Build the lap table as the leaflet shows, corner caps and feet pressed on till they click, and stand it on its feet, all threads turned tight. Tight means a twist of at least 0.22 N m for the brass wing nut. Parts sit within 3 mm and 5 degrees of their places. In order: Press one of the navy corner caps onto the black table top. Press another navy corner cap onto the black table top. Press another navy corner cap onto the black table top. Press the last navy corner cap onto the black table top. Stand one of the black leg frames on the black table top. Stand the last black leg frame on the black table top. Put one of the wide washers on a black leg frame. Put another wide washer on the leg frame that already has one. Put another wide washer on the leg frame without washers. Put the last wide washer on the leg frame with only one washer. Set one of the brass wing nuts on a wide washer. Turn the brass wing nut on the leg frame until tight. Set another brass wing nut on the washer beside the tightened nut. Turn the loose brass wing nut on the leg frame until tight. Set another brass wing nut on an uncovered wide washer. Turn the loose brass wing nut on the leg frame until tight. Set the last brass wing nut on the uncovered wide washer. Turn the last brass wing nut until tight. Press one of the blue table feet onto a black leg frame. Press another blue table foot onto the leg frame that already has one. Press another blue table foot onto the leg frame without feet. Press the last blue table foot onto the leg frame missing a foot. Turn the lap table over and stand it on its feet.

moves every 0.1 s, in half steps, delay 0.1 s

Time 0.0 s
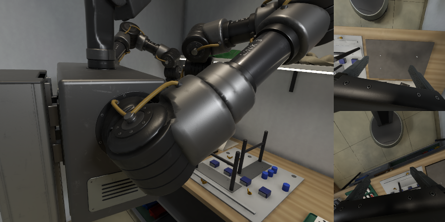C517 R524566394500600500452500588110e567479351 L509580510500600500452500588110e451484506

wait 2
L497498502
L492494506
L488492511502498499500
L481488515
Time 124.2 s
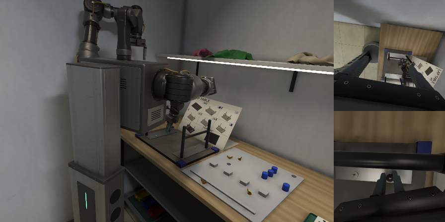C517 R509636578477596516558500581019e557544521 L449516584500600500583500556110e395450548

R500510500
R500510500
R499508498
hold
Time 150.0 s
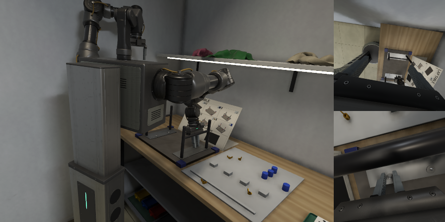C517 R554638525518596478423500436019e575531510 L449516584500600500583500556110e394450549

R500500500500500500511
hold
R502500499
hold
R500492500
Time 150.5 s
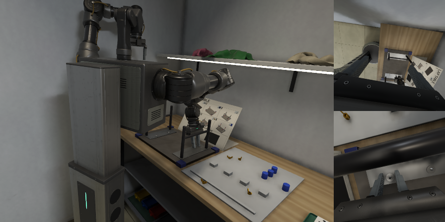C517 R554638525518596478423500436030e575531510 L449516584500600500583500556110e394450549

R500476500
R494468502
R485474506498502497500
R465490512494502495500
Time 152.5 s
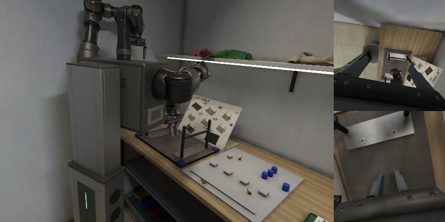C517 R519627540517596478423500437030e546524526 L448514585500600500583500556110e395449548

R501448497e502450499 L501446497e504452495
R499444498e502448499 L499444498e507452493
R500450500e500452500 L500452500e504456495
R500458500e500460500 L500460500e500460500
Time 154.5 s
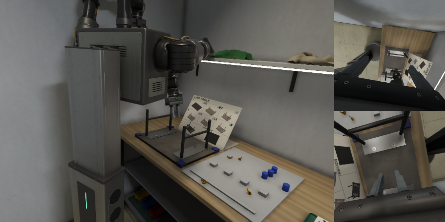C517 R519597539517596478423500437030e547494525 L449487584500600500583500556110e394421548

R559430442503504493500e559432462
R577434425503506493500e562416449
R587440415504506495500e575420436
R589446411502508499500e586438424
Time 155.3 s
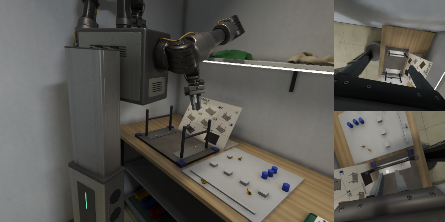C517 R548574510518596481417505444030e577469499 L448487584500600500583500556110e394421548

R579528396494520512500
R573548401491520508500
R566562403492518506500
R562570406492518503500
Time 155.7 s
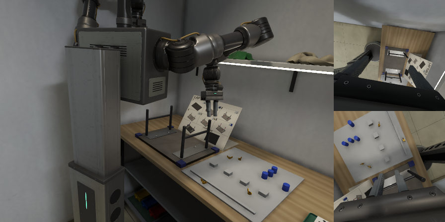C517 R565578488507597476410496456030e597477473 L449486584500600500583500556110e394421549

R556574405493518500500e541560411
R553576405493516497500e531564415
R553576405495514496500e528574400
R553574405497514495500e519574394
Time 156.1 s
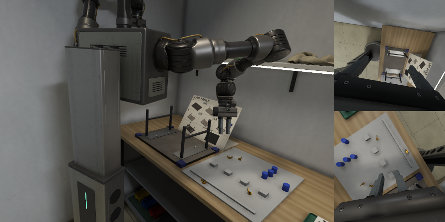C517 R577594468502595470405493468030e606491453 L449487584500600500583500556110e394421549

R554574402497514492500e510570388 Le502500499
R554572402499514491500e498562389
R554572402499514491500e491558389
R552572403498514494500e484550397
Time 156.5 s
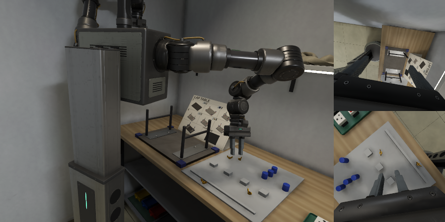C517 R588610448503595468402496478030e608506430 L449486584500600500583500556110e394421548

R547574414498514494500e484542424
R540576428498512494500e487534453
R525566456499508496500e492530479
R509548482e498520501
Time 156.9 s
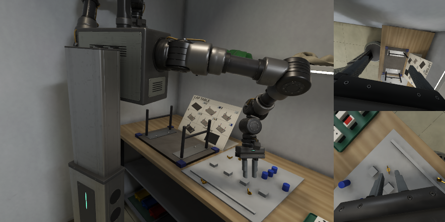C517 R597626429503594466401499488030e605515414 L449486584500600500583500556110e394421549

R502528499502502499500e500516510
R499512503
R498504501
hold
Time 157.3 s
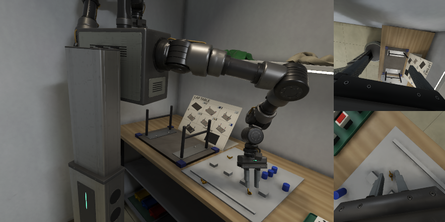C517 R599633427503594466400500491030e605518415 L449487585500600500583501556110e395421548

hold
hold
hold
R499514503500494500500
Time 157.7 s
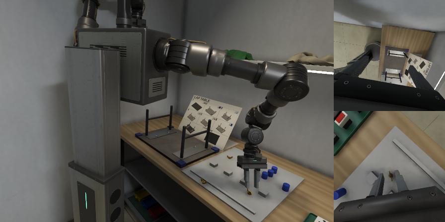C517 R599633427504594466400500490030e605519415 L449486584500600500583500556110e395421548

R501528502500490500500
R501532502500492500500
R500530500500496500492
R500522500
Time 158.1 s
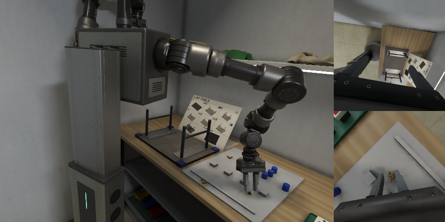C517 R599638427505594466401500485030e605521417 L449486584500600500583500556110e395421548

R500514500
hold
R498502501
hold
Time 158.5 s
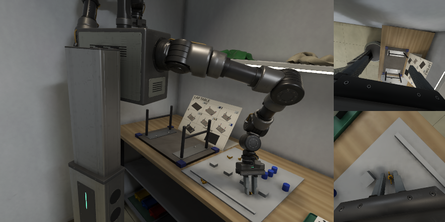C517 R599641427505594466401500485022e605523419 L449486584500600500583500556110e395421548

R500500500500500500478
hold
hold
hold
hold
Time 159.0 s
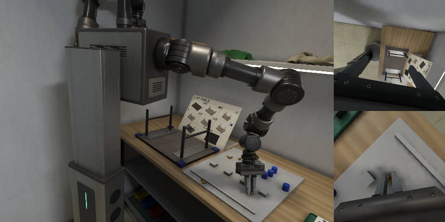C517 R599641427505594466401500485013e605523419 L449486584500600500583500556110e395421548

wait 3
R497482502
R492466506
R470458523501510504500
R441460545502522510500
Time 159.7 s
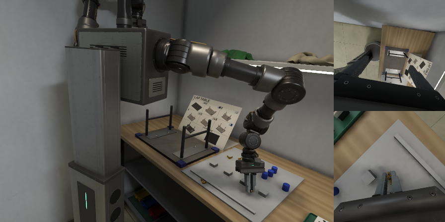C517 R598638428505594466401500485013e605522418 L449486584500600500583501556110e395421548

R417464570501532516500e507496539
R402468583501538519500e507502556
R398466588499536520500e507502556
R397460586500532522500e503506554
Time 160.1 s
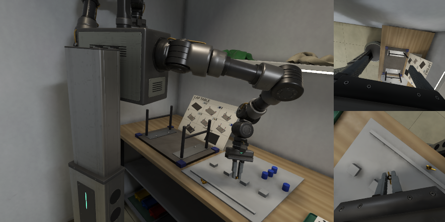C517 R583630441490594468401491506013e606520424 L449486584500600500583500556110e394421548

R398454581500522522500e504500551
R395448577502514520500e502500555
R394442571499506520500e499500569
R391442564495500518500e495502584
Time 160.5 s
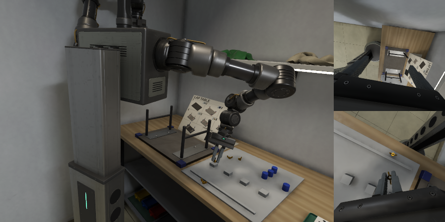C517 R562621458471592472405477522013e607521436 L449486584500600500583500556110e394421549

R388442556493492515500e489504600
R386446550492486513500e479506617
R385450545491480511500
R385456545491476508500
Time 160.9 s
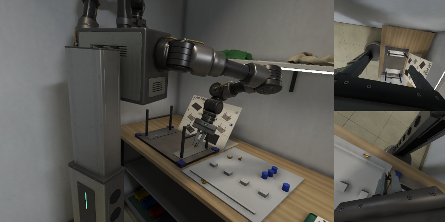C517 R539609471463587467407468519013e605522457 L449487584500600500583501556110e394421549

R391468546492466506500
R402484551494456502500e398496673
R428512557500444493500e372480674
R456536562506432488500e353466660
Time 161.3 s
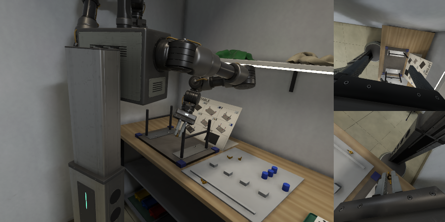C517 R517602481470583454406465498013e590523490 L449486584500600500583501556110e395421548

R496556568515418487500e354478626
R534570574525406487500e371478592
R567574573532400487500e403490557
R585572570535402488500e440506529
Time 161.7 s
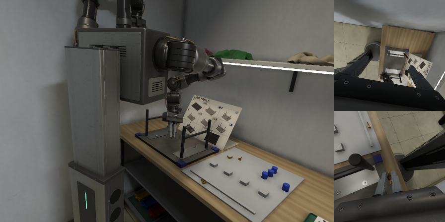C517 R514613495505589455421476444013e562518518 L448487585500600500583500556110e395421548

R583572559534414489500e470528509
R568570545526434492500e489536498
R542558525515462494500
R516542509508484497500
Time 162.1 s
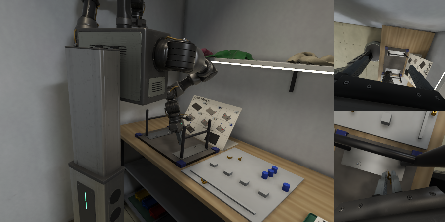C517 R530628507531594486467497406013e553522521 L449486584500600500583500556110e395421549

R502524499
R501510497
hold
R500502500
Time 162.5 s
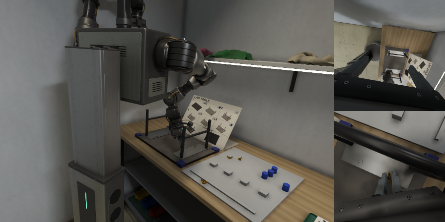C517 R532634509533594492474501404013e553527521 L448486584500600500583500556110e395421549

hold
hold
hold
hold
hold
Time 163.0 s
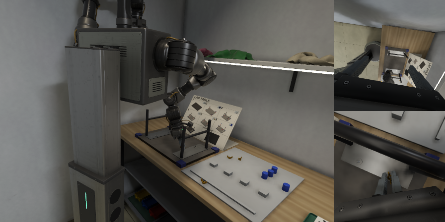C517 R532634509533594492474501404013e553527520 L449486584500600500583500556110e395421549

R502504499
R504506499
R504508499
R502508499
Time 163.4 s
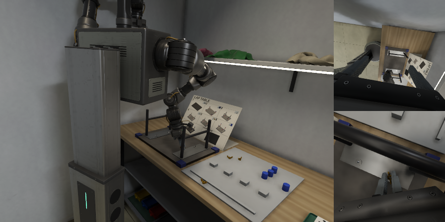C517 R533635509533594492473501404013e553527520 L449486584500600500583500556110e395421549

R499508498
R500506500
R500504500
R500504500
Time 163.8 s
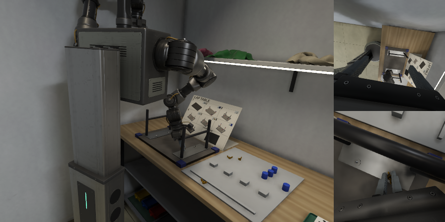C517 R533636508533594492474501404013e553529520 L449486584500600500583500556110e395421549

hold
hold
R499500498500522500500
R499500498500544500500
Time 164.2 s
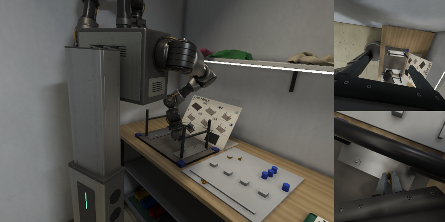C517 R533637508533594491472501404013e553529520 L449486584500600500583500556110e395421549

R498502497500562500500
R498500497500568500500e527502486
R498500497500560500500
R499500498500544500524
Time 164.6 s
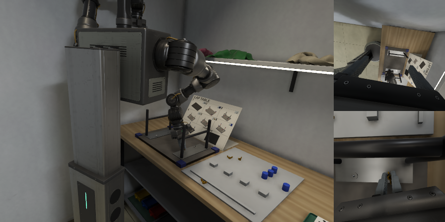C517 R533637508526594478434501425013e557530517 L449486584500600500583500556110e395421549

R499500498500524500500
R500498500500510500500
hold
R498498501502500503500
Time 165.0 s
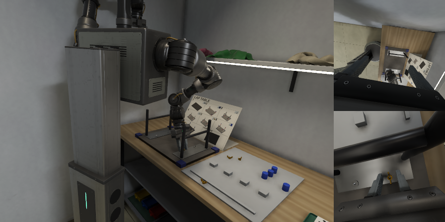C517 R532636508522594474423500436037e560530516 L449486584500600500583500556110e395421548

R496500508515498514500
R491500518525498522500e569502455
R488498532521500517500e547508465
R490500541
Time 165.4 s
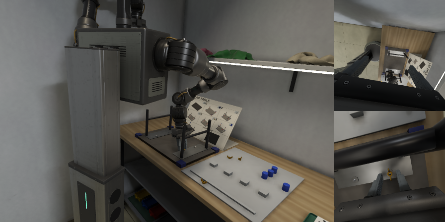C517 R531636510513598485423500436037e567530511 L448486585500600500583500556110e394421549

R506500540
R524500532
R536498517
R543498502
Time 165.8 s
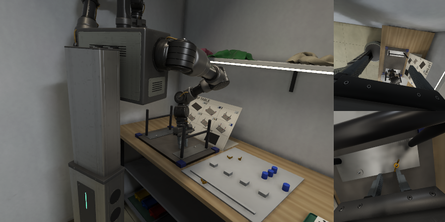C517 R533636518512598486423500436037e569530510 L448487585500600500583500556110e394421549

R544500469
R542500444
R514500444e533520463
R479500459500498500500
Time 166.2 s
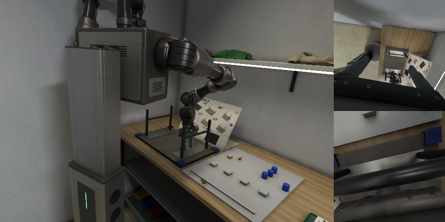C517 R541636511512598487423501436036e576529504 L449486584500600500583500556110e394421549

R460500481
R457500498
R454500529
R459500553
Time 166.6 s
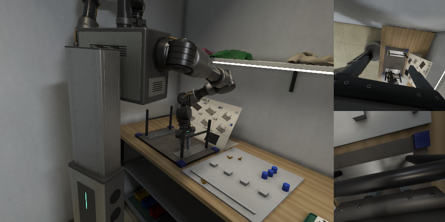C517 R534636508512598487424501436036e575533503 L449486584500600500583500556110e394421549

R486500554
R520500540
R538500520
R542500500
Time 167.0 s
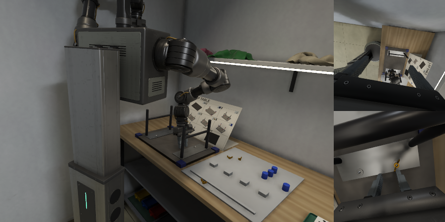C517 R533636518511598487423500436037e570533508 L448487585500600500583500556110e394421549

R544500469
R538500447e542494466
R513500445e524500478
R480498460e497508499
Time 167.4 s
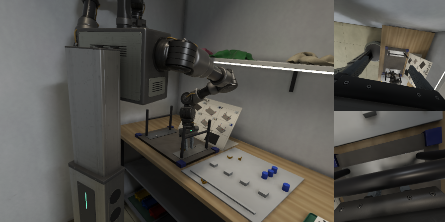C517 R541636511511599487423501436036e577531502 L449487585500600500583501556110e394421549

R461498479e480510514
R457500498
R457500530
R459500553
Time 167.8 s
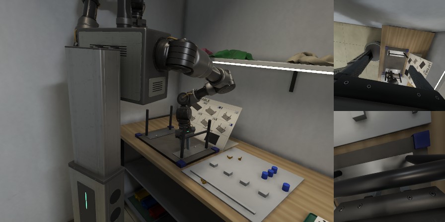C517 R534636508512598487424501436036e575533504 L449486584500600500583500556110e394421549

R484500555
R520500540
R538500520
R543500502
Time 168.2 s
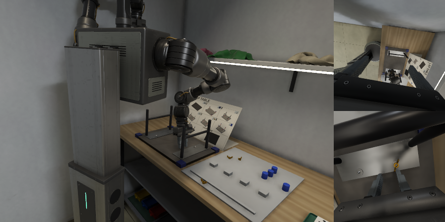C517 R533636518511598487423500436037e570533508 L448487585500600500583500556110e394421549

R544500469
R540500445e544492465
R513498445
R480498460
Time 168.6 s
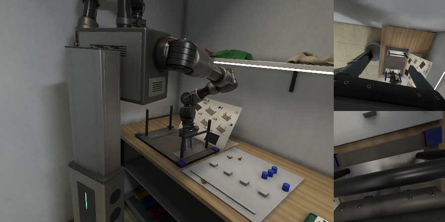C517 R541636511511599487423501436036e577531502 L449487585500600500583500556110e394421549

R461500479
R459500494
R466500511
R476500519
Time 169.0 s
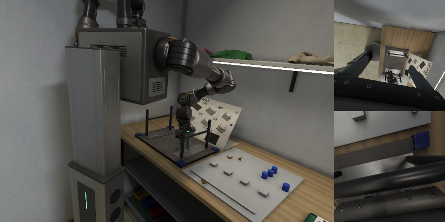C517 R535636508512598487424501436036e575533503 L449486584500600500583500556110e394421549

R486500515
R493500507
hold
hold
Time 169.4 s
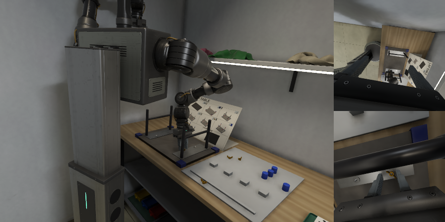C517 R532636510512598487424500436037e572534506 L449486584500600500583500556110e394421549

R489500520
R483500536
R501500540
R526500533
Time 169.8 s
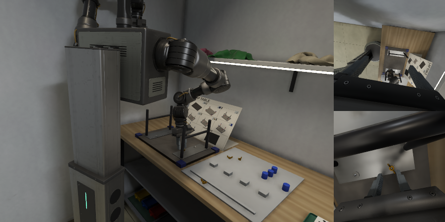C517 R530636515511598487424500436037e570534508 L449486584500600500583500556110e394421549

R540498519
R542498500
R543500468e535492473
R539500444e542492466
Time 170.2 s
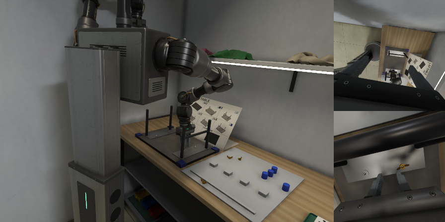C517 R537636517511599487423500436037e573532506 L449486585500600500583500556110e394421549

R514500444
R480500460
R462500480
R461500496
